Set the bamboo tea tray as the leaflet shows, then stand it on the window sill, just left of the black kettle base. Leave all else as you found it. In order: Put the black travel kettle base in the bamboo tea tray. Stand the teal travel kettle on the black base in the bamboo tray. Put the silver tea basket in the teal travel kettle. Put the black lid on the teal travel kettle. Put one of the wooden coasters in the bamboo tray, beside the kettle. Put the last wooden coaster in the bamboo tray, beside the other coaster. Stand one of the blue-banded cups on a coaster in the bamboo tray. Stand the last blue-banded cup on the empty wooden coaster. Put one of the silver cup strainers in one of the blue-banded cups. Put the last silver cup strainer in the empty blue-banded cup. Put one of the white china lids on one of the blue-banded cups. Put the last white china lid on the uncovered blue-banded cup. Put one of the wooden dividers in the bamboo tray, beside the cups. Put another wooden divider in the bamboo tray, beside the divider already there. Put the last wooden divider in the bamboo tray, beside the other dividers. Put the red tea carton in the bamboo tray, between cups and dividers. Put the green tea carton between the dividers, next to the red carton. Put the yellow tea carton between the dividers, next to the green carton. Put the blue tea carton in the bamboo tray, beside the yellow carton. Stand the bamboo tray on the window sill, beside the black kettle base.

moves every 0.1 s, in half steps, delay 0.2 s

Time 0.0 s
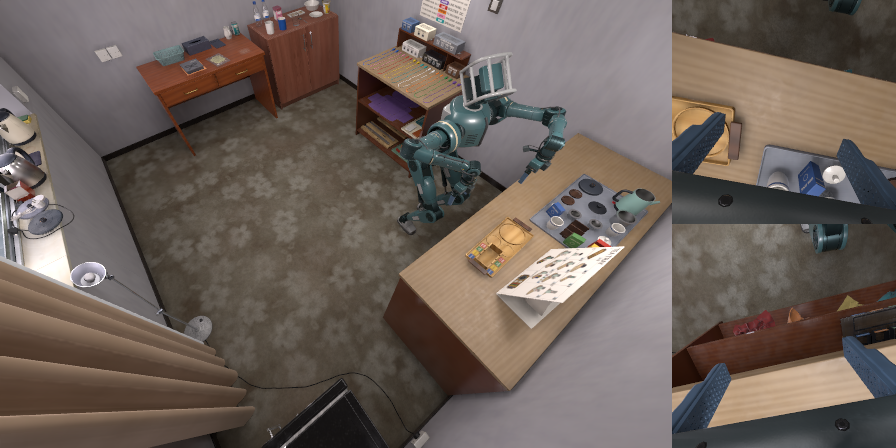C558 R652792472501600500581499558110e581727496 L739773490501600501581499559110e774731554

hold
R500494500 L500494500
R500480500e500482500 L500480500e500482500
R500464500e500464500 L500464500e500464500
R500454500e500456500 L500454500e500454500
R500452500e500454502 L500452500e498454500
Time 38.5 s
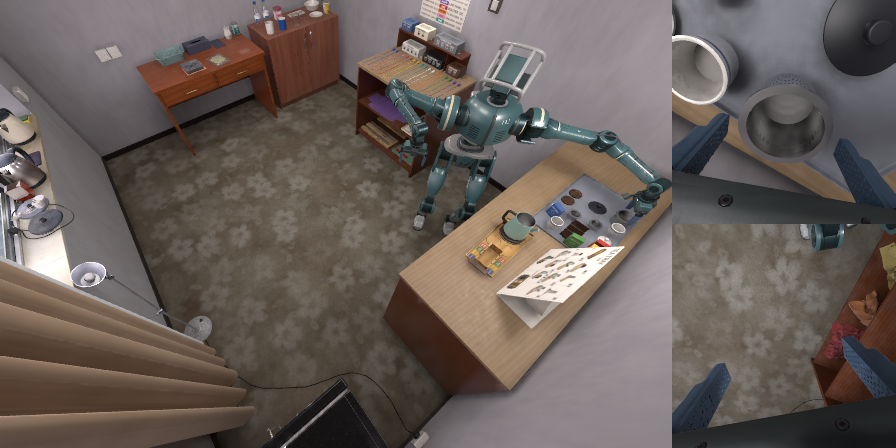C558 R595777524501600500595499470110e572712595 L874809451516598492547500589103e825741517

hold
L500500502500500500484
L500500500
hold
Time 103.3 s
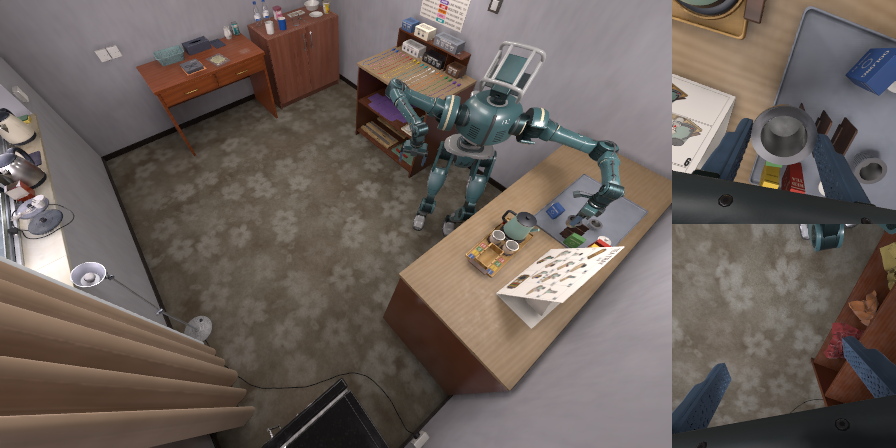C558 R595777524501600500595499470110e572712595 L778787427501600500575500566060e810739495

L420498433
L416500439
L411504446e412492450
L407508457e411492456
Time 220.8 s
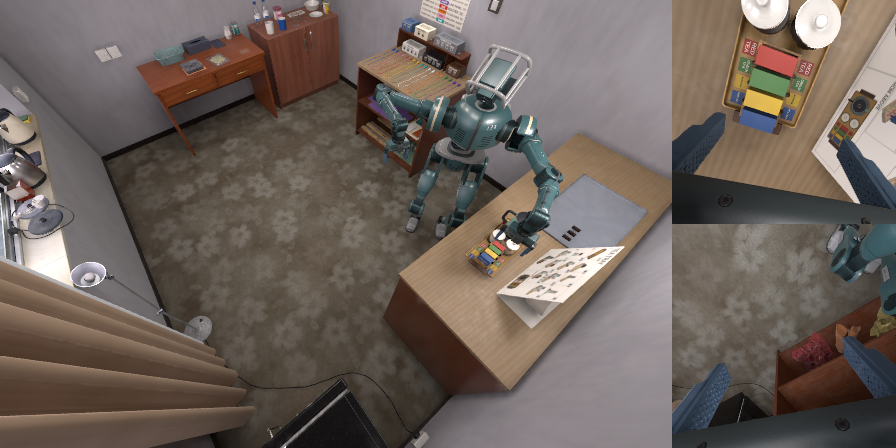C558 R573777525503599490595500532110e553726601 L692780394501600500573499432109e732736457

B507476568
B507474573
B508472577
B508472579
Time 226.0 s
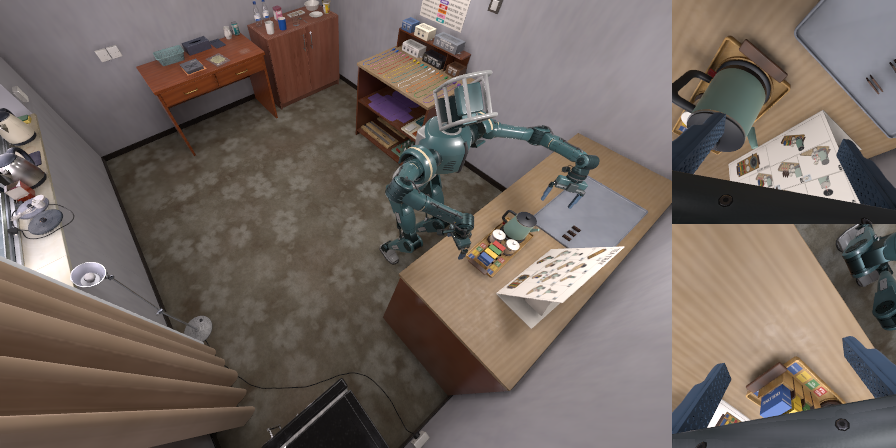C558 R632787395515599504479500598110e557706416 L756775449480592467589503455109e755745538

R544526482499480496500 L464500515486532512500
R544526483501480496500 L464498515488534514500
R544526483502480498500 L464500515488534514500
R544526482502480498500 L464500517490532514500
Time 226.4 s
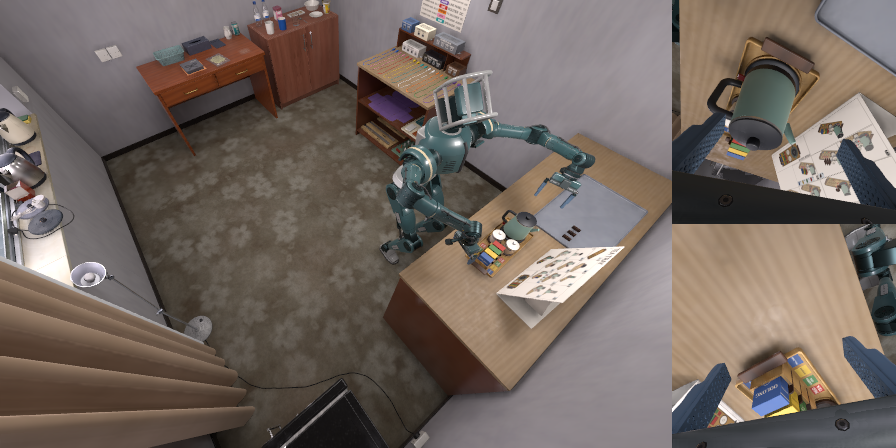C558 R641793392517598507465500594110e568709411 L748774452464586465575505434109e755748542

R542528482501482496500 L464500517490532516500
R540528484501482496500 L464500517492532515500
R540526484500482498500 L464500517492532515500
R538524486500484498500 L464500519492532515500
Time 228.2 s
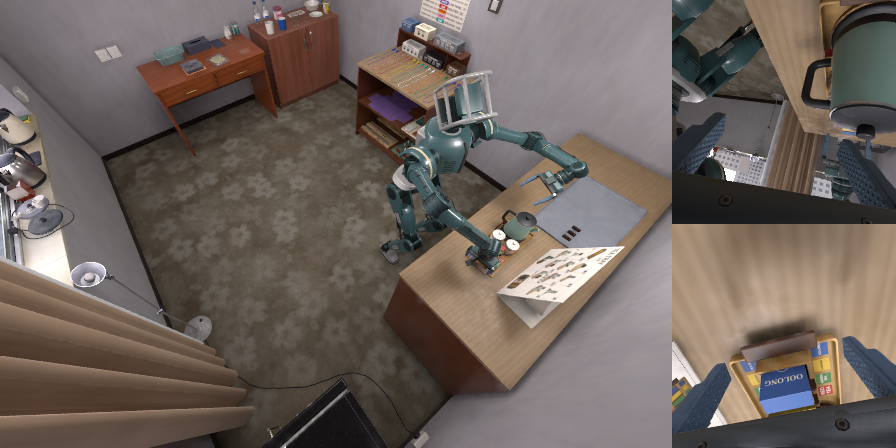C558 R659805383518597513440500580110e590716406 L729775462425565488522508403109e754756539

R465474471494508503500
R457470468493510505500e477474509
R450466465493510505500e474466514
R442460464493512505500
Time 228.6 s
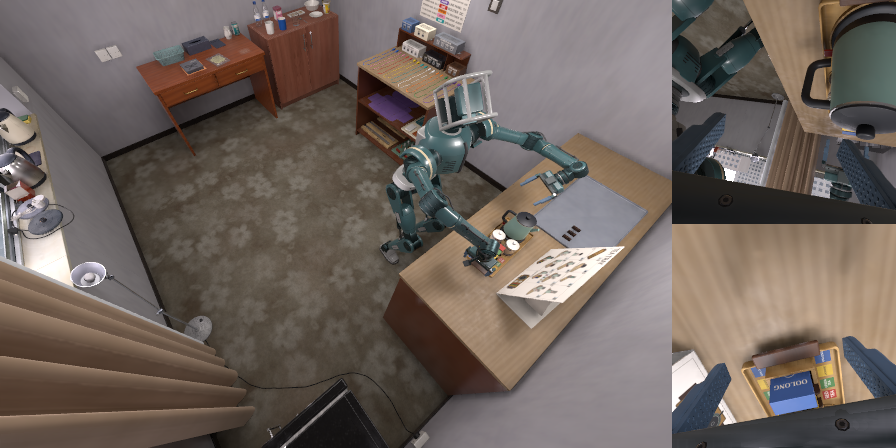C558 R653800378516598509443502582110e585712408 L729774462425566488522508403109e754756539

R434456461493514505500
R426454462491516507500e454470519 L498500500
R420452467493518507500e453466525
R417450472493520505500e445470528
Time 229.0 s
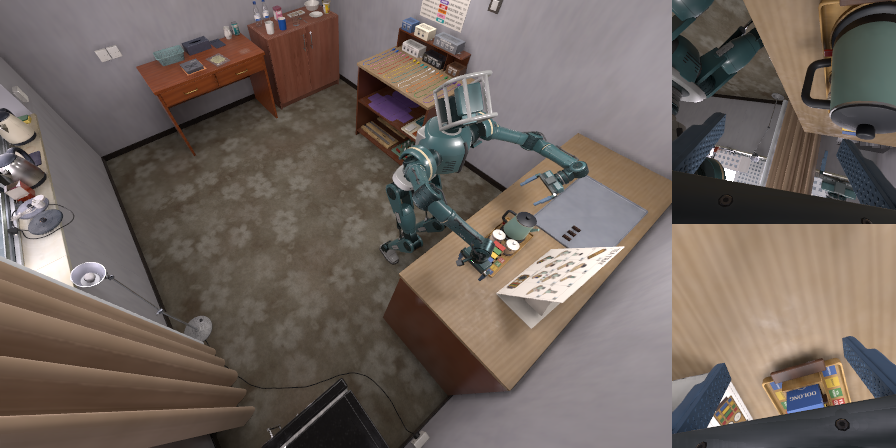C558 R639791370513599501452505587110e576705411 L729774462425565488522508403109e754756539

R411452474494520503500e440476529
R406454479496520503500e436480532
R405458487496522503500e434486534
R404464496498522500500e433492538
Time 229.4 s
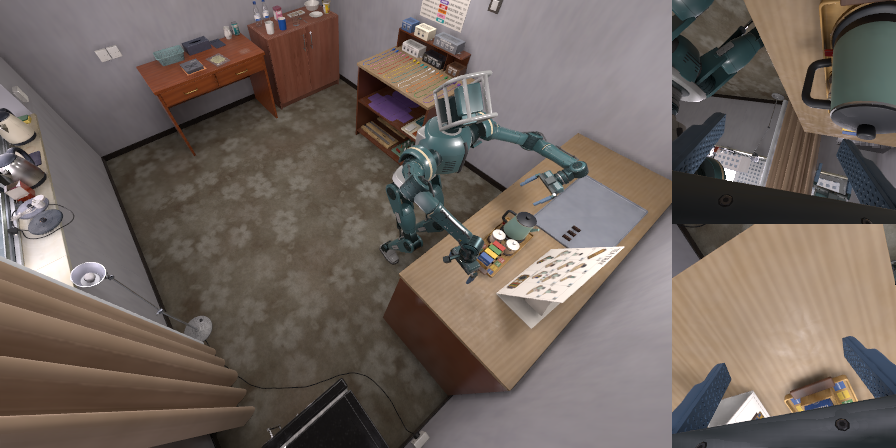C558 R620780364510599495465508593110e562700418 L729774462425565488523508403109e754756540

R405472500500520500500e433500538
R410480507502518498500e432508536
R415488512504516497500
R422496519503514495500
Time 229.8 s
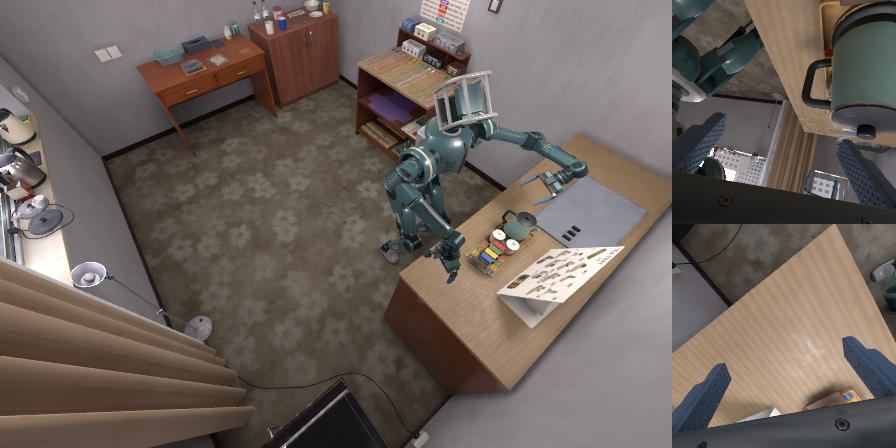C558 R599773364510599492480509598110e547700426 L729774462425565488523508403109e754756539

R432506522505510495500
R445514526507508495500
R458522528509504493500e451546523
R472526530509502491500e454558519
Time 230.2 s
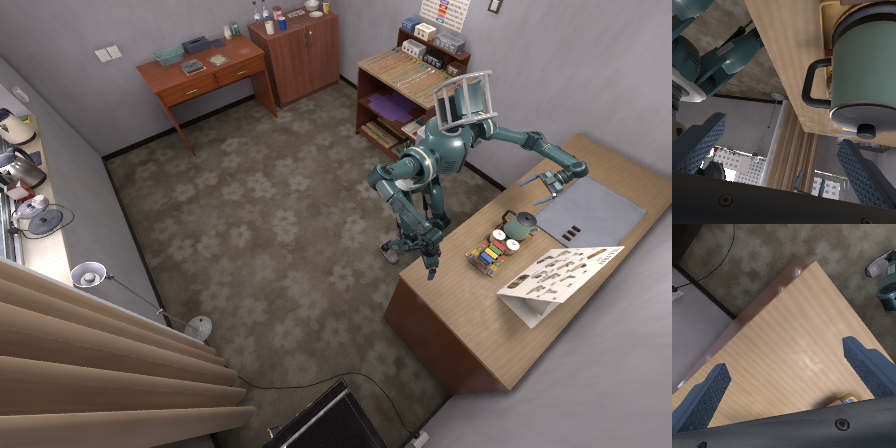C558 R583773368514599495490507599110e534706433 L729774462425565488523508403109e754756540

R486530532509498491500e464558513
R498530531509494493500e473558506
R511532531509492493500e480562499
R522530529509490493500e487556496
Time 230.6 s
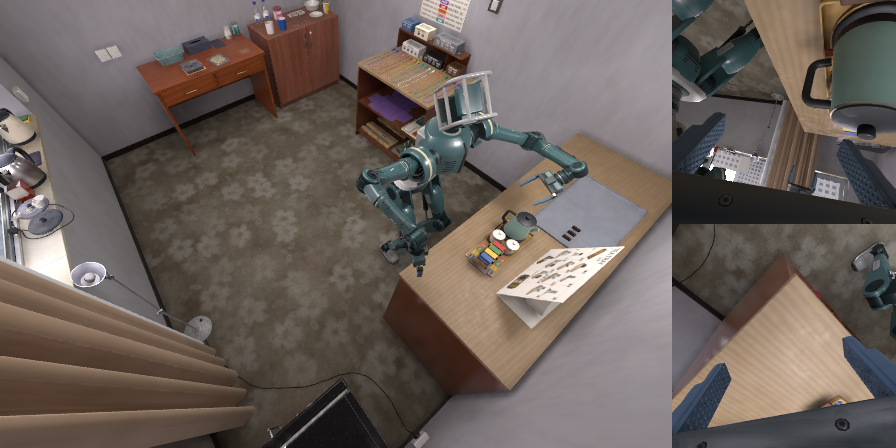C558 R578779375521598501490501600110e525719437 L729774462425565488523508403109e754756539

R532526528507486493500e495556491
R540522525507484493500e500556486
R544518524505482493500e505550481
R546514522503480495500e511542478
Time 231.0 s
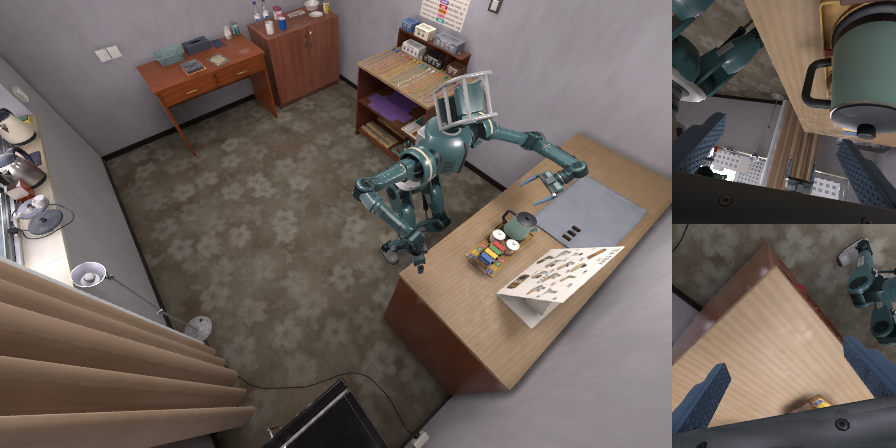C558 R584785381526596509481496598110e523731435 L729775462425566488523508403109e754756539

R549508519502480498500e517538475
R549504519500480498500
R549500517498480498500
R547498515498480500500e522526473
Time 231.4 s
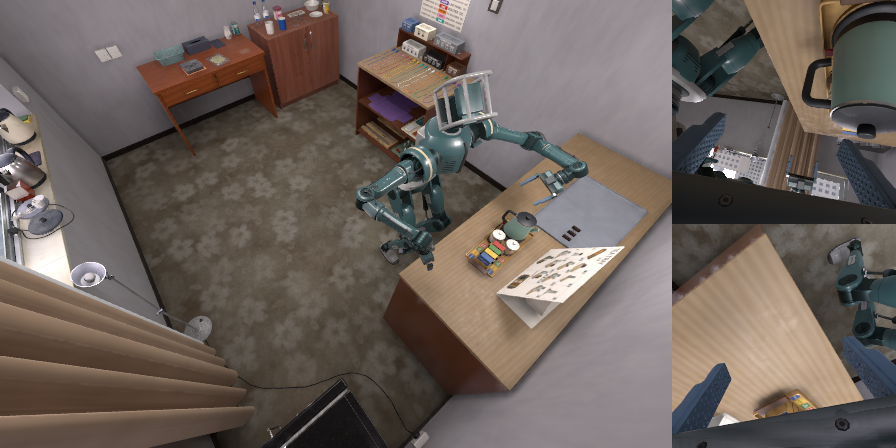C558 R594788386527595515466494594110e527740430 L729774462425566488523508403109e754756540

R542496514496480501500e523512474
R540492510494482501500e521506477
R536492511496484503500e521504477
R532490510496484503500e523502478
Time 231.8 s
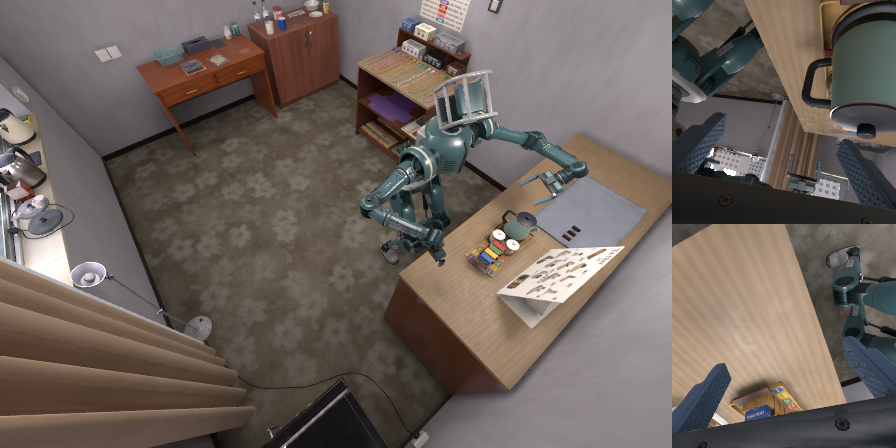C558 R604787389524596517452497588110e532744424 L729774462425566488522508403109e754756540

R527490508494486503500e518502483
R523492507494488503500e516500486
R519490503496490503500e512496488
R515492504496492503500e513500490
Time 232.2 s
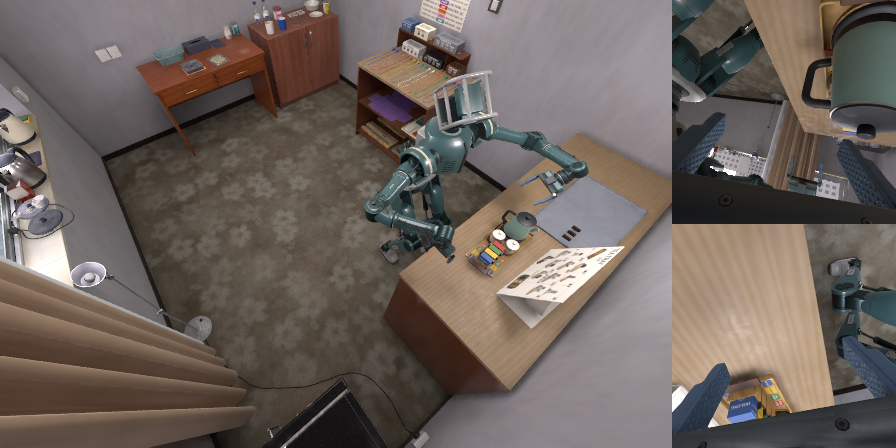C558 R611785391520597516443499582110e537744420 L729774462425566488523508403109e754756539

R510496503496494501500e509498493
R508498503498496500500e507500495
R504496501
hold
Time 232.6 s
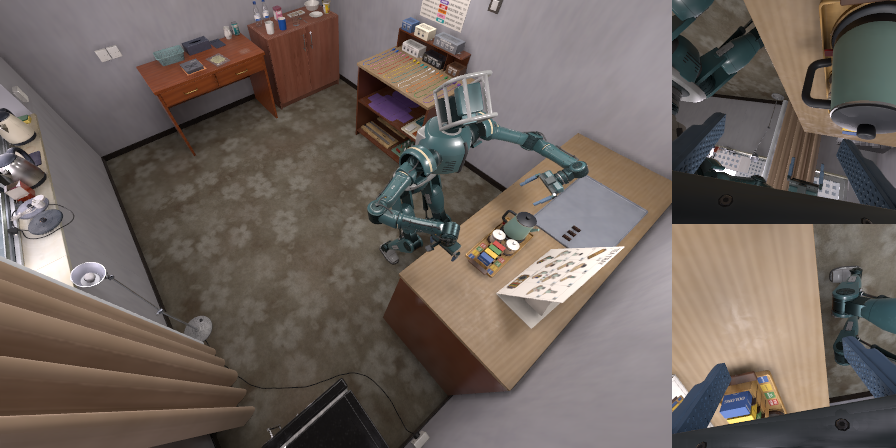C558 R614784392518597514438500579110e539744418 L729774462425566488523508403109e754756540

hold
R520496497 L507500495501496492500
R541496492 L517504489502490484500
R561510487 L526522486503484479500
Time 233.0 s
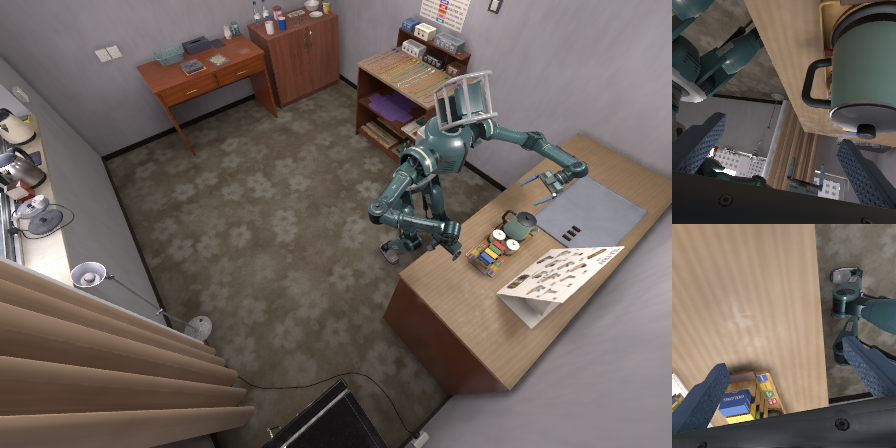C558 R615783392518597514438500579110e540744417 L729774462426566488523508403109e754756539

R573526485 L530538484504482475500
R577536487 L532548483506482473500e503490504
R577540487 L532554483508480471500
R577542487 L532556483508480473500
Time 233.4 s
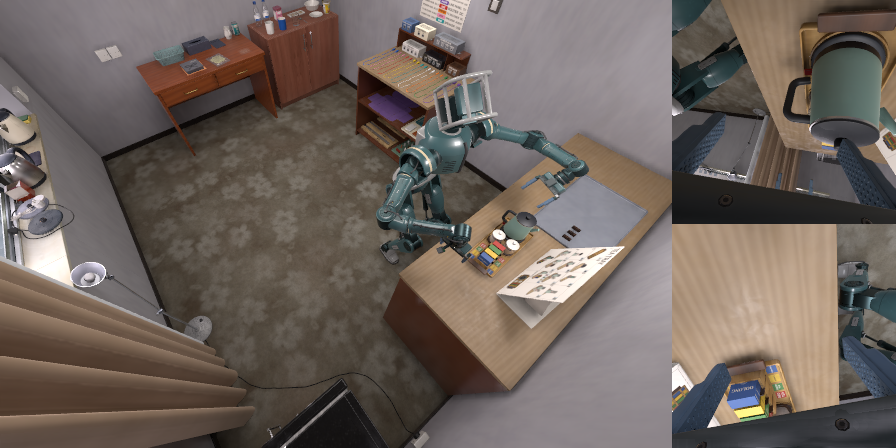C558 R629787389517597514438499578110e553748410 L734780459440578482535506407109e754754540

R575544485498500498500 L532556485508480473500
R573544485 L532558485510480472500
R571542488e567512486 L530558486510482474500
R563538489 L529554488511484476500
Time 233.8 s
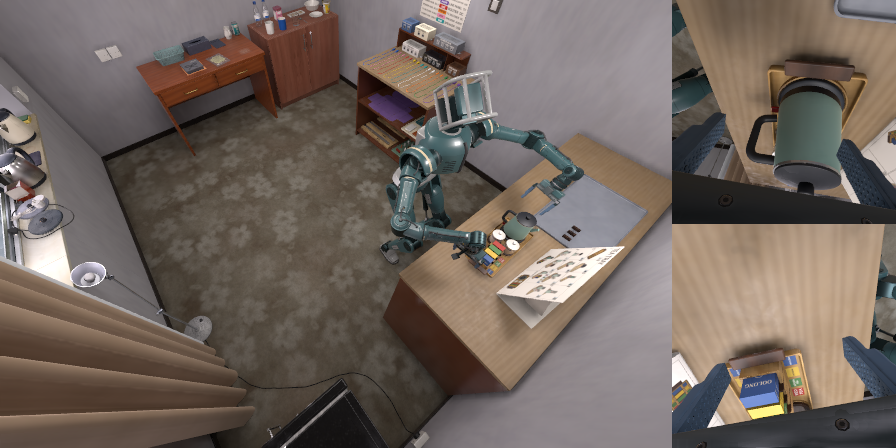C558 R645796386517597514438500578110e568753406 L742793456461590481550503413109e754755539

R553532490 L525546490509486480500
R539526492 L519534491508488485500
R529518494 L513526494506492489500
R516508496 L506512497503496493500
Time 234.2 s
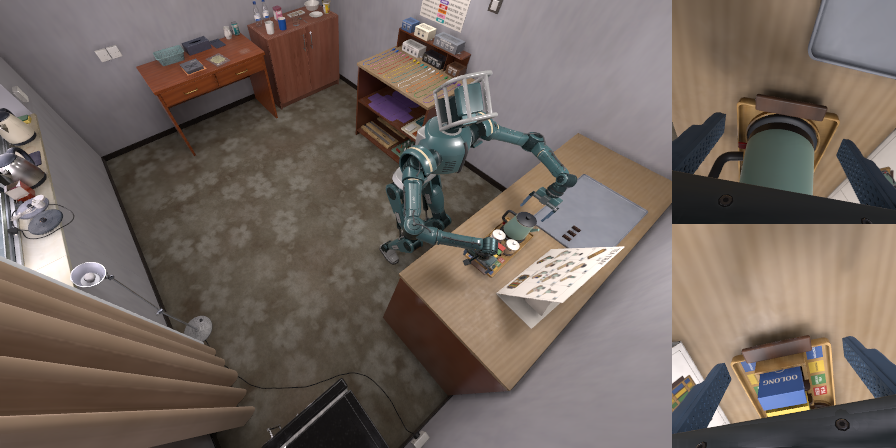C558 R658804384517598514438500578110e580756404 L748804453478596484560501420109e753756536

R504502499 L502504500
hold
R500500500
hold
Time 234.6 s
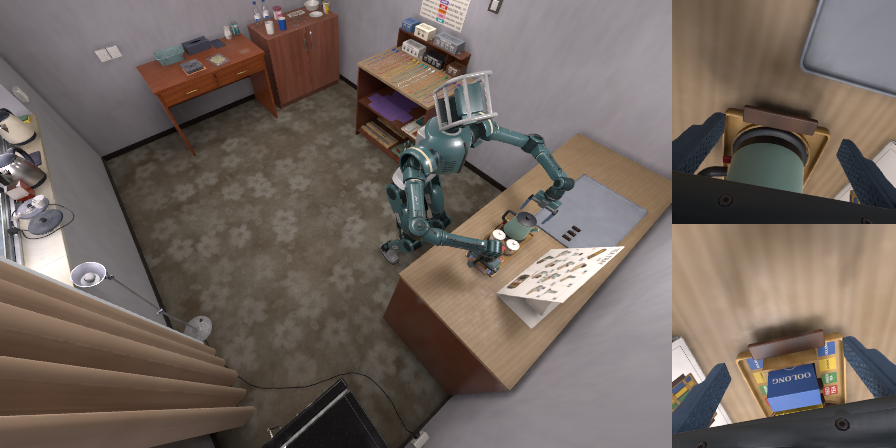C558 R661806383517598514438500578110e582756404 L749806452483597486562500421109e753756535

hold
hold
L500500502
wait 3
R505516503 L491516495
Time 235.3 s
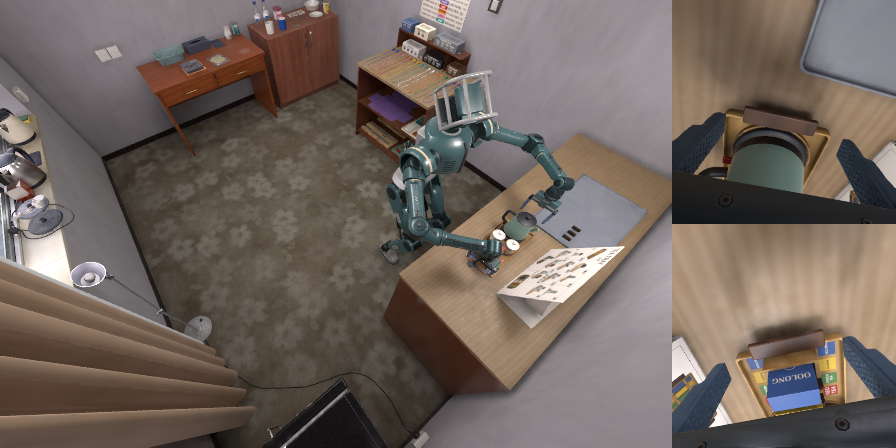C558 R661806383518598513438500578110e582756404 L749806453482597486562500421109e753756535

R509532507502500500500 L485534492
R511546508 L482546490
R511550508 L484550490
R507548509 L489550492500498500500
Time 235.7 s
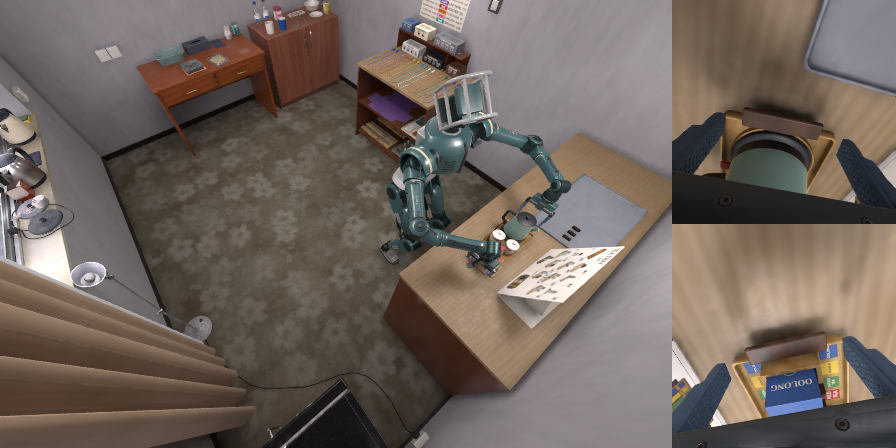C558 R663812384518597514438500578110e583759405 L746812451482597486562500421109e752759534

R507542507 L493544493
R505532503502500498500 L495536495
R504522501 L495524497e498504498
R502512502500500500500 L498512500e500498500
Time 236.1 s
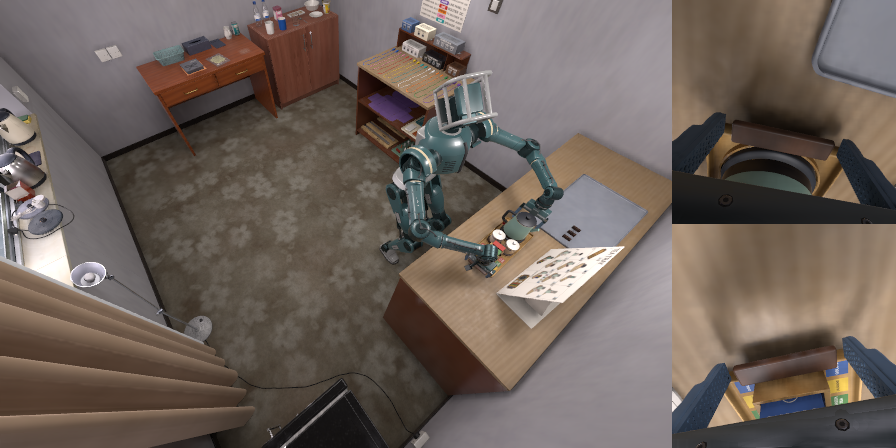C558 R664822386518597515438500578110e585763406 L744822450482597486562500422109e750764532

hold
hold
hold
R498500500500500500478 L500500500500500500478
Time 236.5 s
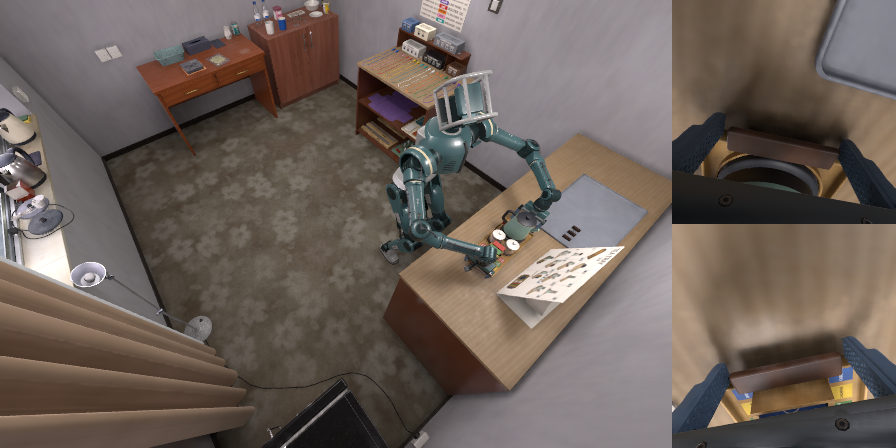C558 R665823386518597515438500578110e585764406 L744824450483597486562500422109e750763532

hold
hold
R500500500
hold
hold
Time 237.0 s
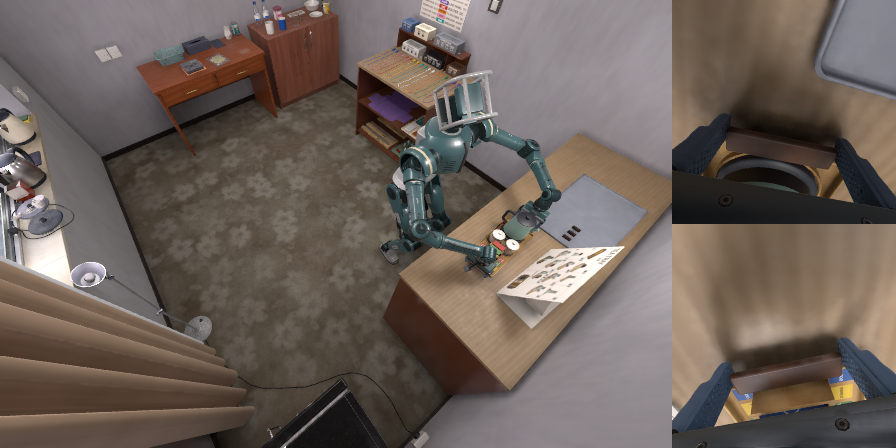C558 R665823386518597515438500578100e585764406 L744824450483597486562500422100e750763532

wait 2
R500486500 L500486500
R500468500 L500470500
R500442498 L500444498500502500500
R498422500500502498500 L500426500
R498412500 L502412500
